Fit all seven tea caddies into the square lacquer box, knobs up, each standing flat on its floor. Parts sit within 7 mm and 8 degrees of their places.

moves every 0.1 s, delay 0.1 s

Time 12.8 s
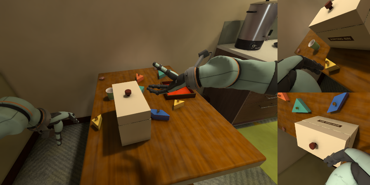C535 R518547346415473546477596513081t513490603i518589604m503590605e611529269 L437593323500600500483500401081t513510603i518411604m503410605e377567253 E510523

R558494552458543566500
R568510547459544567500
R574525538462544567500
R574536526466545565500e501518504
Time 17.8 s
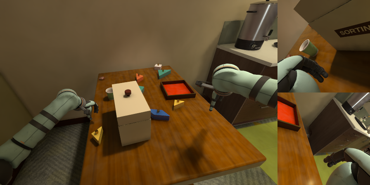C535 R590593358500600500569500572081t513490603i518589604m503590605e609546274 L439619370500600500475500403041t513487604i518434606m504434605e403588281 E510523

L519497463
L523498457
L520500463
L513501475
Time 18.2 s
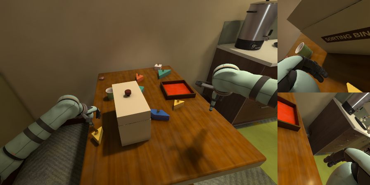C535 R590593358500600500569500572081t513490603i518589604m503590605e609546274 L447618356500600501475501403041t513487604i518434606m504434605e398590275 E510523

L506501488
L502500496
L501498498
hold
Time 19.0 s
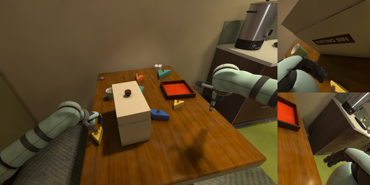C535 R590593358500600500569500572081t513490603i518589604m503590605e609546274 L450619349500600500475500403037t513486605i518437606m504436605e396591272 E510523

L498510496t500496500i500506500m500505500
L499511498t500496500i500506500m500505500
L500509499t500496500i500506500m500505500
Lt500496500i500506500m500505500
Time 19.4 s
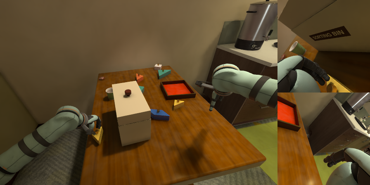C535 R590593359500600500569500572081t513490603i518589604m503590605e609546274 L449623348500600500475500403025t513481605i518444606m504442605e395593269 E510523

Lt500495500i500506500m500505500
Lt500495500i500507500m500505500
Lt500495500i500507500m500505500
Lt500499500i500503500m500505500
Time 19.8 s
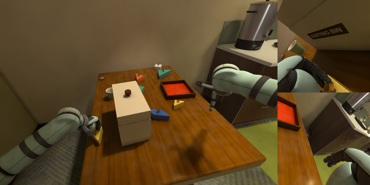C535 R590593358500600500569500572081t513490603i518589604m503590605e609546274 L449625348500600500475500403014t513476605i518450606m504448605e396593269 E510523

L500499499i500501499m500505500
Lm500506500
Lm500506500
Lt500495499i500505499m500501499
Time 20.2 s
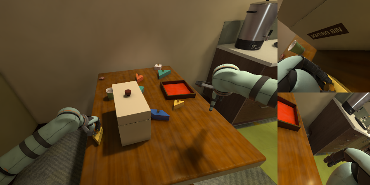C535 R590593359500600500569500572081t513490603i518589604m503590605e609546274 L449625348500600500475500403011t513476605i518452606m504454606e396593269 E510523

Lt500491498i499507498
Lt500492498
Lt500492498m500501499
L501498497
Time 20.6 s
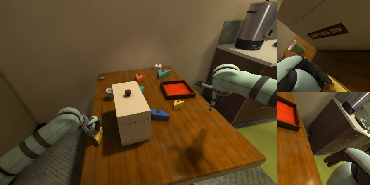C535 R590593359500600500569500572081t513490603i518589604m503590605e609546274 L449625348500600500475500403010t512476605i518453606m503454605e396593269 E510523

L504496489
L507494480
L512491470e496503492
L518488462t501492498m500502499
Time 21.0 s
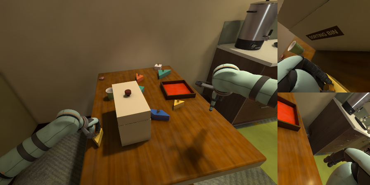C535 R590593358500600500569500572081t513490603i518589604m503590605e609546274 L450624343500600500475500403010t512475605i517453606m503454605e394593267 E510523

L524486459i500506498
L528485460t502491498i500507498m500503499
L532485464
L535485468
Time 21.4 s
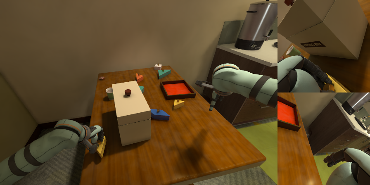C535 R590593358500600500569500572081t513490603i518589604m503590605e609546274 L460619327500600501475501403009t512475605i518453606m503454605e393594265 E510523

L539485473t501491498
L542484478e533505531
L545485483e541504534
L547486486e545501535
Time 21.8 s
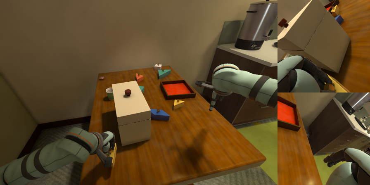C535 R590593359500600500569500572081t513490603i518589604m503590605e609546274 L477613315500600500476500403009t513475605i518453606m503454605e403595276 E510523

L545488491
L540489495
L530491498
L520494499
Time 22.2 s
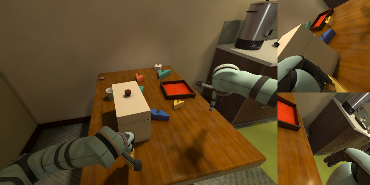C535 R590593358500600500569500572081t513490603i518589604m503590605e609546274 L496608312499600500475500403009t512475605i518453606m503454605e422594290 E510523

L510496498
hold
hold
hold
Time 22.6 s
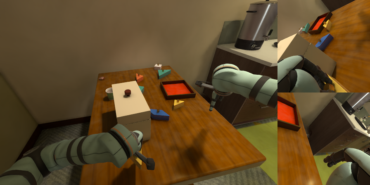C535 R590593358500600500569500572081t513490603i518589604m503590605e609546274 L502607312500600500475500403009t512475605i518453606m503454605e427592293 E510523

hold
hold
B502495502
B505487506
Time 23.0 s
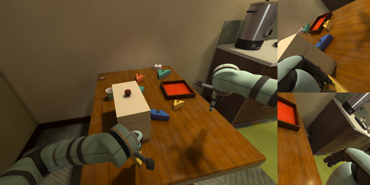C535 R590593358500600500569500572081t513490603i518589604m503590605e609546274 L502607312500600500475500403009t512475605i518453606m503454605e427592293 E510523

B508478511
R504501499500500500500 B512470514
B515462518
B518455521
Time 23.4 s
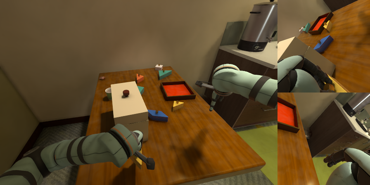C535 R591593359500600500569500572081t513490603i518589604m503590605e610546274 L502607312500600500475500403009t512475605i518453606m503454605e429593293 E511523

B520448524
L501498499 B522444526
B524441528
B525438529
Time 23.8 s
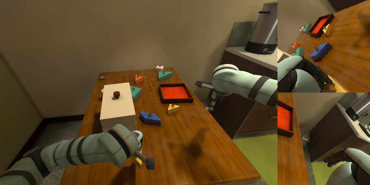C535 R590593359500600500569500572081t513490603i518589604m503590605e609546274 L502607312500600500475500403009t512475605i518453606m503454605e428593293 E511523

B526437530
B525438529
B524439528
B523442527
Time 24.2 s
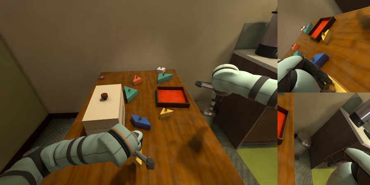C535 R590594358500600500569500572081t513490603i518589604m503590605e608546274 L502607312500600500475500403009t512475605i518453606m503454605e427593293 E510523

B522447525
B519452523
B516459520
B514466516
